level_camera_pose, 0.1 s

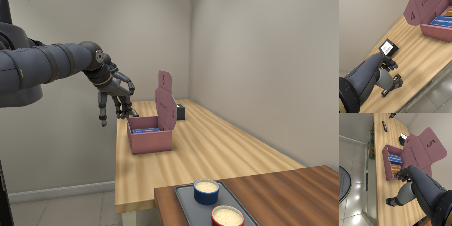R -186 187 675, 0 100 0, 34 0 94, 72, tips 15 3 125, 21 91 125, 4 90 125, -12 91 122, -28 90 109. L -263 202 1236, 0 100 0, -100 0 3, 39, tips 15 -21 124, 21 -75 125, 4 -76 125, -12 -78 121, -27 -80 109. Base. Camera 357, 0 25 97, 100 0 0
R454547419500600500534500594072t500500500i500500500m500500500r500500500l500500500 L434550559500600500400500503039t500500500i500500500m500500500r500500500l500500500 B500500500

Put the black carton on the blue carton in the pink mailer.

Rl500502499 L437552568500600500401500487046t499505501i500497500m500499500
